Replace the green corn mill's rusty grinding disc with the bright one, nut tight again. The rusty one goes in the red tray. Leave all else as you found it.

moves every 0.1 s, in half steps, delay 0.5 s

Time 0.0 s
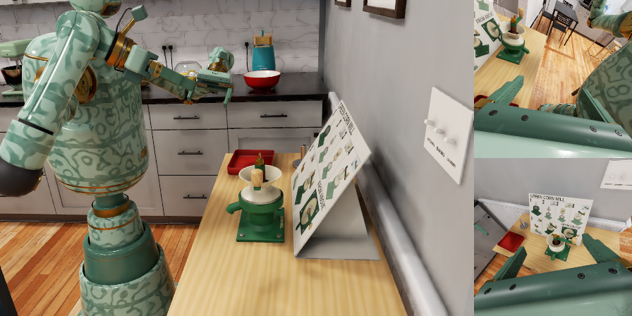C523 R469544456579554528537493407110e391571414 L470579556477548415403480516110e446593650

hold
B502496494
B506485480
B511473463
R501504487 B515463450
B517457442
B516457442
L497498503 B514463450
B511473465
B506486482
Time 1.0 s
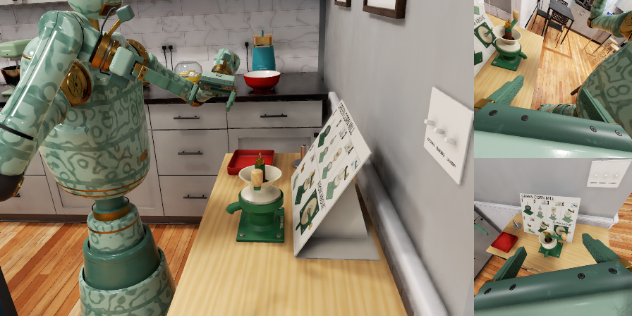C523 R464544442581554521530493405110e385571407 L473579541470548417405480523110e454593640

hold
hold
hold
hold
hold
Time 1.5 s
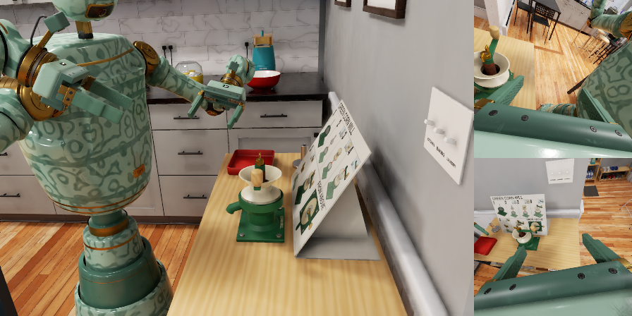C523 R449545407584554507513493401110e363571388 L475580503456548424410480540110e475593603

hold
hold
hold
hold
R508506507507498503460
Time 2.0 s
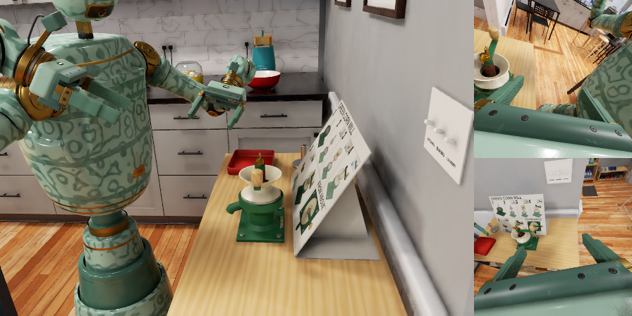C523 R449544407584554507512493401110e362571387 L475580503456548424410480540110e475593601

R517512516515496506460
R527516524523494507460
R533520530529492507460
R534522533533492509460
R536522534534490512470
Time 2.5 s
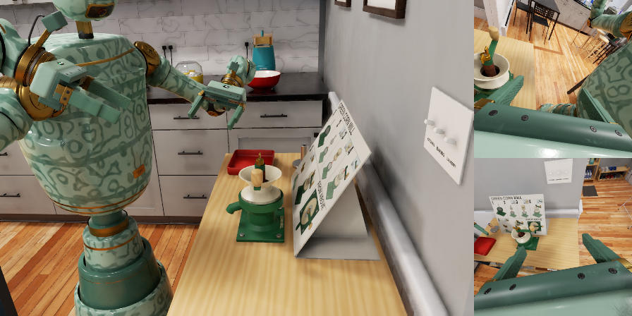C523 R449544408584554507513494401109e362571387 L475580504456548424410480540110e475593601

R542524541533488513500e531494493
R548528547530486516500e544494492
R551530555527482517500e559498493
R554530558525480519500e580510500
R553528562522478522500e594522508
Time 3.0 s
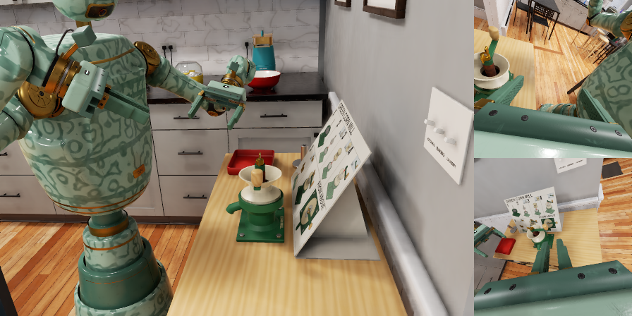C523 R457550416578557526518520404001e366570386 L475580504456548424410480540110e475593601

R551528566519478523500
R548528569509478525500
R547530571500478528500
R547530571497478529500
R546530568495478528500
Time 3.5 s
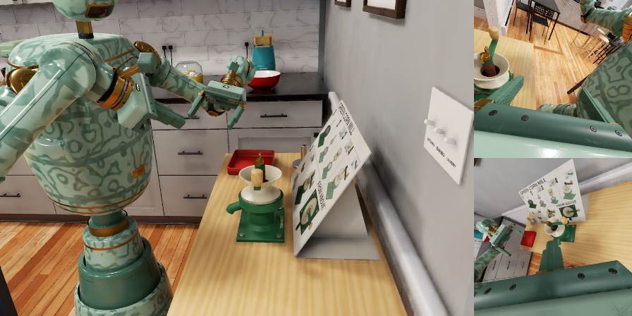C523 R471558430561559552526547416000e380569384 L475580504456548424410480540110e475593601

R542530562486482524500
R537530554476488523500
R534530548470492520500
R534528544468492520500
R534526539469496518500
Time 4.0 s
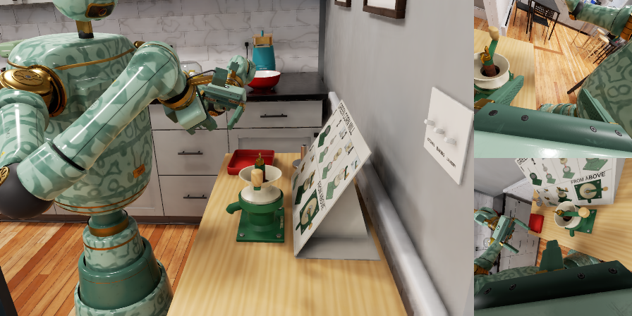C523 R484567449531569565529558424000e408569390 L475580504456548424410480540110e475593601

R532524532468500515500
R530522523464504509500
R529518518464506505500
R527516513464508505500
R526516510464508505500
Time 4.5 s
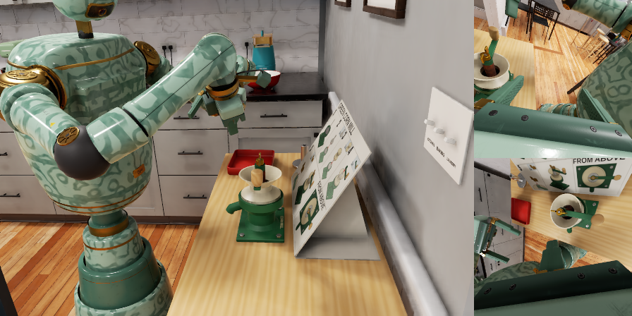C523 R494576462508587548527545415000e430559402 L475580504456548424410480540110e475593601

R520518508466508504500
R517520507473506502500e524486542
R513526505484504502500e516506530
R509530506
R503520503
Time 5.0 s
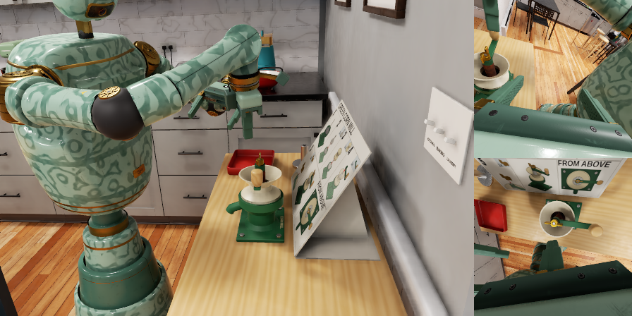C523 R502581468502599517520516403000e444547416 L475580504456548424410480540110e475593601

hold
hold
hold
hold
hold
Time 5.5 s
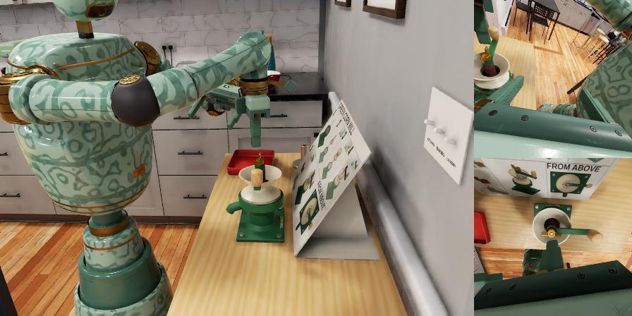C523 R506588469499600500516500401000e449544426 L475580504456548424410480540110e475593601

R499500502
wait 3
R529516514
R552534525
R541538521
R512530509501500498500
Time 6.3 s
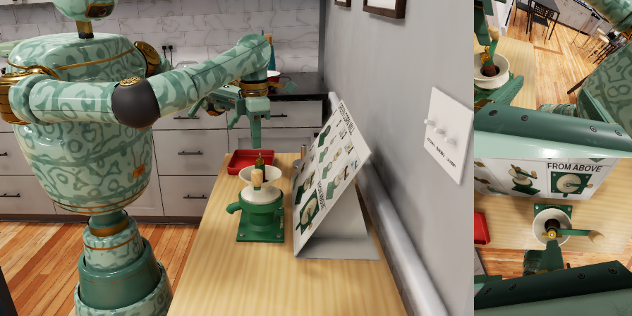C523 R506589470500600500516500401000e450545426 L475580504456548424410480540110e475593601

R486516514
R468506522
R448500511
R435500489
R453498455
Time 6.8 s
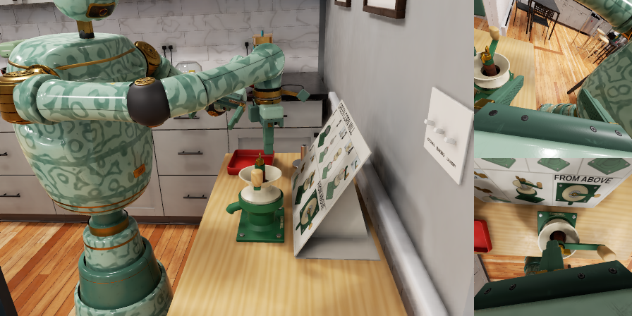C523 R514595473499600500516500401000e453547434 L475580504456548424410480540110e475593601

R484498431
R528498440
R563498467
R568498512
R551498551
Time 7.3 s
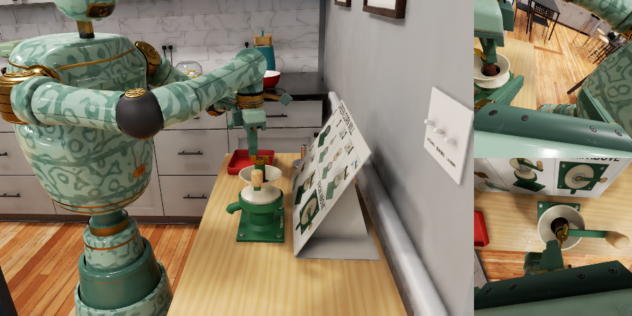C523 R503597474501600500516500401000e450550426 L475580504456548424410480540110e475593601

R509498568e521508549
R468498565
R438498531501502498500
R428498491
R451498450
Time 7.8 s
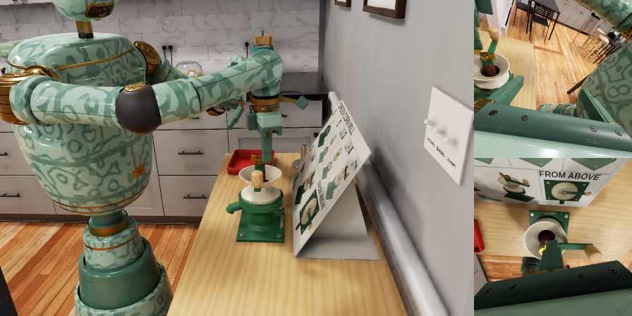C523 R513596467499600500516501401000e450548427 L475580504456548424410480540110e475593601

R487498430
R532498442
R564500470
R565500515
R547498554
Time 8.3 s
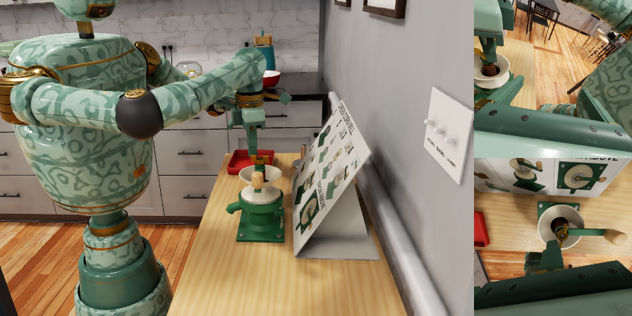C523 R503596474501600500515500401000e450551426 L475580504456548424410480540110e475593601

R505496569
R464496563
R438498527e484518464
R431500485500502500500e473520439
R454500449
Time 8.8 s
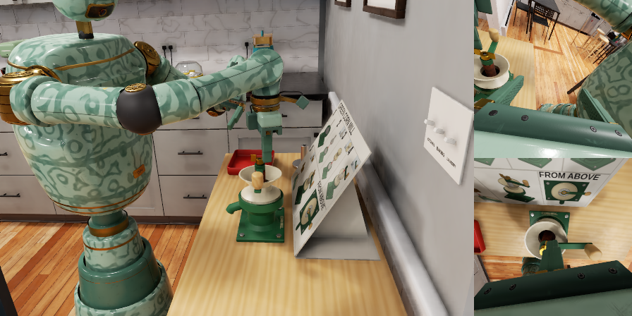C523 R513596467499600501515501401000e450548428 L475580504456548424410480540110e475593601

R489498431
R533498444
R565498472
R567498516
R546498553
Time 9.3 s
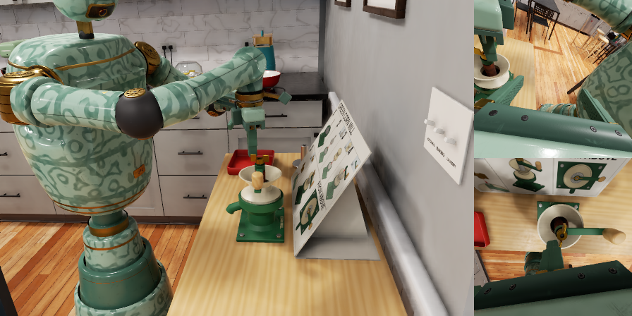C523 R503596473501600500515500401000e450550426 L475580504456548424410480540110e475593601

R503498568
R462498562
R436498526
R429498482e471520437
R454498447
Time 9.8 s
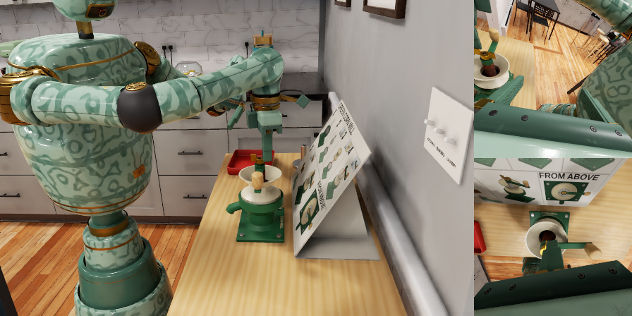C523 R513596467499600500514500401000e451548428 L475580504456548424410480540110e475593601

R493500431
R538500444
R567498473500502500500
R563498521500502500500
R545498555
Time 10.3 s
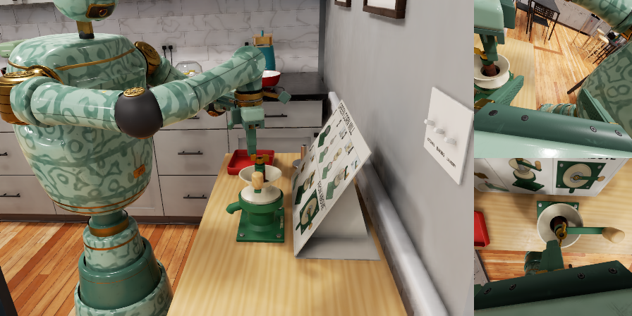C523 R502595473501600500515500401000e450550426 L475580504456548424410480540110e475593601

R500498569
R460496562
R442498526
R444498490
R465500484
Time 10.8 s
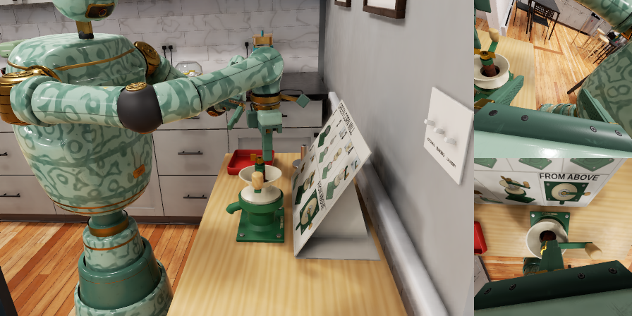C523 R514595467500600501513501401000e451548428 L475580504456548424410480540110e475593601

R486500492
hold
hold
hold
hold
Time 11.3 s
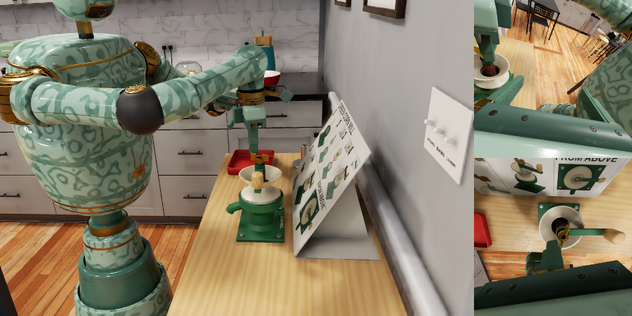C523 R504595475501600500513500401000e450549428 L475579504456548424410480540110e475593601

hold
hold
hold
R498498499
hold
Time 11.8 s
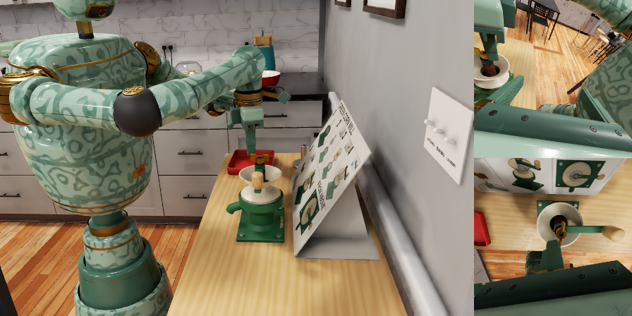C523 R503595474500600500513500401000e450549426 L475580504456548424410480540110e475593601

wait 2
R502490505
R508482507497498501500
R512484496
R516490481500500500536
R515496474
R512502477
R507516488e497518497
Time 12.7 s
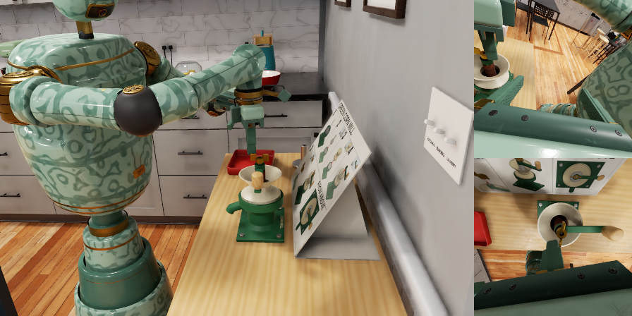C523 R504594475500600500514500401000e450549426 L475580504456548424410480540110e475593601

R503528497
R500528500
R497524501
R497514501
hold
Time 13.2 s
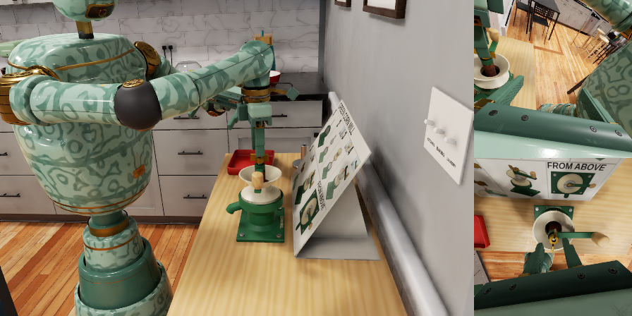C523 R508593470500600500514500401036e450546427 L475580504456548424410480540110e475593601

R500498500
R500498500500500500464
hold
hold
hold
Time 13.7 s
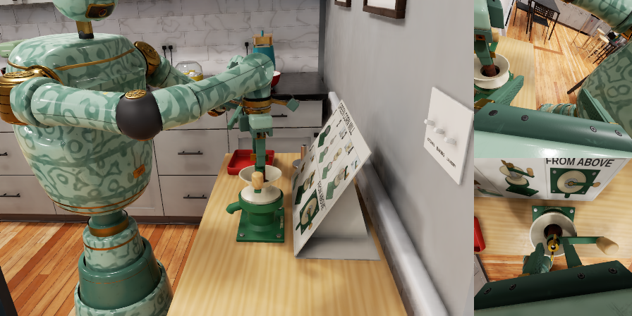C523 R508599470500600500514500401036e450551427 L475580504456548424410480540110e475593601

R498498499500492500500
R498498499500454500500
R500498500500420500500
R499496502500440500500
R499494502500478500500
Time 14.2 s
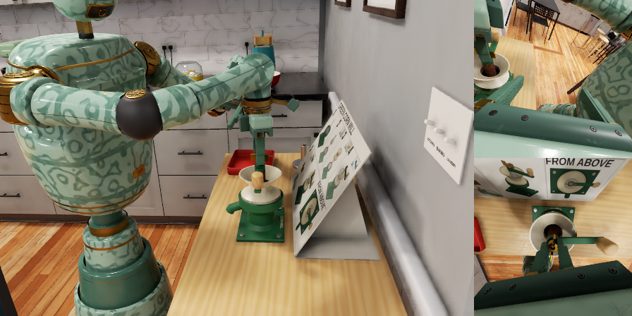C523 R508599470500600500514500401018e450551427 L475580504456548424410480540110e475593601

hold
R497496501
hold
hold
R498476499
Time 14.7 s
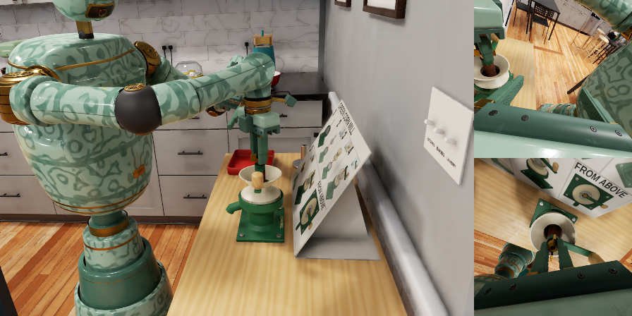C523 R508598470500600499553500415018e450548427 L475580504456548424410480540110e475593601

R494456498
R485456490498494499500
R473470481498486499500 L501500498500500500460
R458484466500478500500 L506502490505496498460
R442494451499470502500e458502433 L515502480512490496460
R434506443499466502500 L525506471520486493478
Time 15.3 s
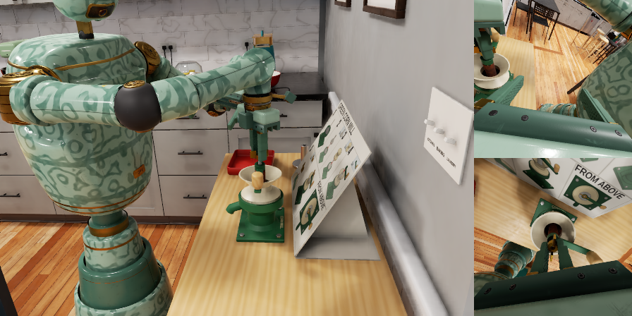C523 R508595470500600499553500415018e450547427 L475580504456548424410480540110e475593601

R436518440501464503500 L535508462523482490500
R444536436501464503500 L539508457525478491500
R455556435499466502500 L541508458528476490500
R468572435499470502500 L541508456530476490500
R481580441500474500500 L541508456530478490500
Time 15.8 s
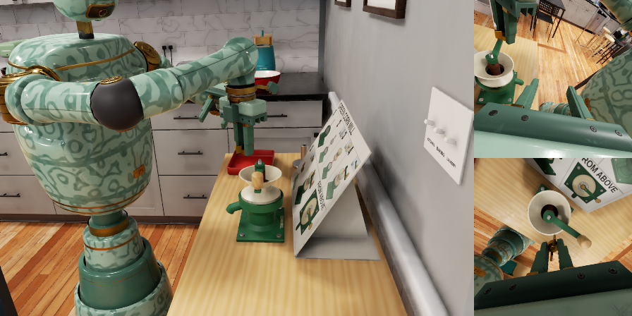C523 R497590461501600499569498427018e444542416 L478580501460553425408480534048e477591599

R487588441500476500500 L541508458529478488500
R491590442500478500500 L541506458529476488500
R492588445498480499500 L540506460528476490500
R491586447499480497500 L540506460528478490500
R493578458501482498500 L540506460529478488500
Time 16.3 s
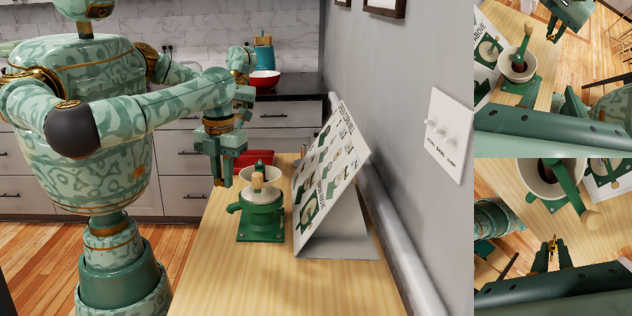C523 R485603444500600499588500452018e430548400 L489583489479574436402481510048e487581587

R495568470500486500500 L539506462530476489500
R497558481500492500500 L534508468528478490500
R498552488 L527510476523482492500
R500544496 L518516481513488494500
R500536500 L512520486506496496500e495492481
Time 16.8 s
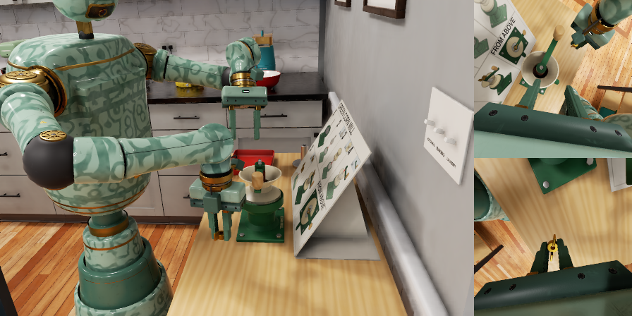C523 R483628429500600499596500471018e421559395 L500585478499590456401491485048e494566570

R499520502 L505516493
R497506501498500499518 L501504498
hold
R498500499500500500500
hold
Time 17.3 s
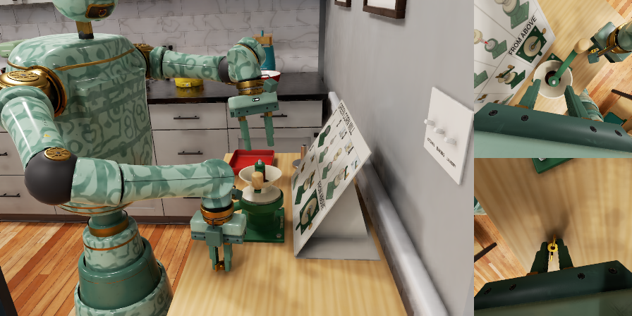C523 R482643425500600499597500476018e420566395 L508589470510597476405502469048e493555554

hold
hold
hold
hold
hold
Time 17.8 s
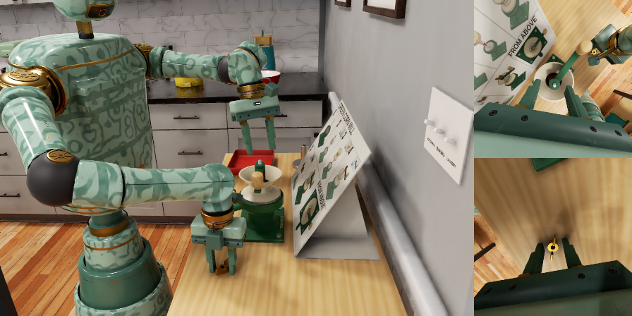C523 R482645425500600499597500476036e420567396 L508590470511597476405503470048e493554553

L497498501
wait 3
R499500502 L496514500500502500500
L492530499500504500500
L494536500500504500500
L496536500500504500500
L496532500
L497526501
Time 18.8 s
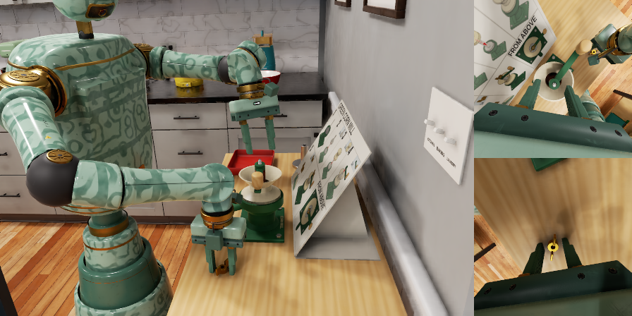C523 R482645425500600499597500476036e420567396 L508590470511596476405503470048e493554553

L497514501
L500504500
hold
L500498500500500500460
L499498502500500500460
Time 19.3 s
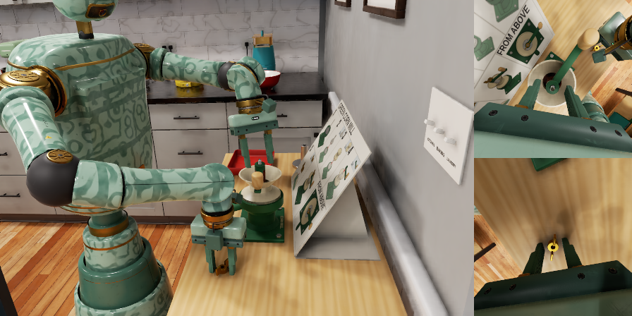C523 R482645425500600499597500476036e420567396 L507600470510597476404503473048e493559554

L497498501500500500466
L496500500
hold
hold
R500478500 L498484499493500501500
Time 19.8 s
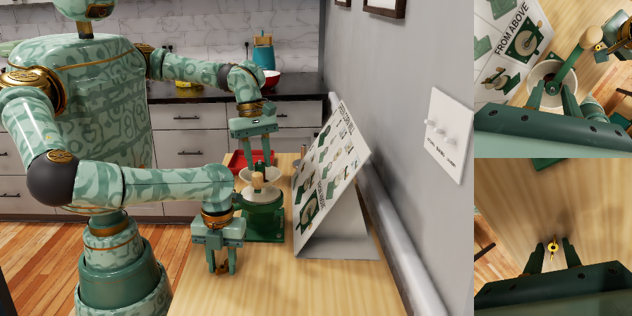C523 R482645425500600499597500476036e420567396 L507601470510597476404503473025e492561554

R499456502 L500466500488500502500
R500444511500494496500 L499448504489500500500
R505444519500488489500e489484489 L498446510493500501500
R509450525503482482500 L499462513496506500500
R510460530504476478492 L500484515497512501500
R512464535504474478500 L499498523500520500500
R513464538505474476500 L497506533500526500500
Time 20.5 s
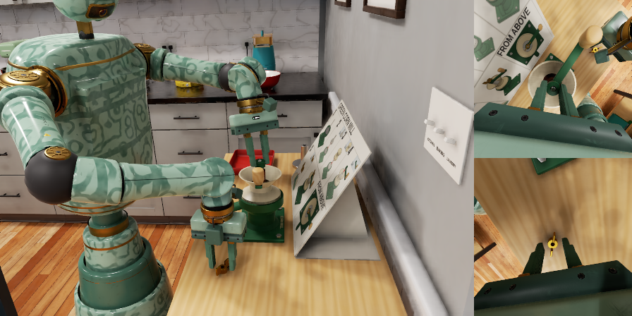C523 R482640425500600499597500476036e419565395 L507598470509596472404501472024e493560555

R512464539505474476500 L498510542500530500500
R510464539503474475500 L498514549500534500500
R511464537503476475500 L499516551500536500500
R511464537505476476500 L499516551499536502500
R512464539505474476500 L497516551499534502500e497514544
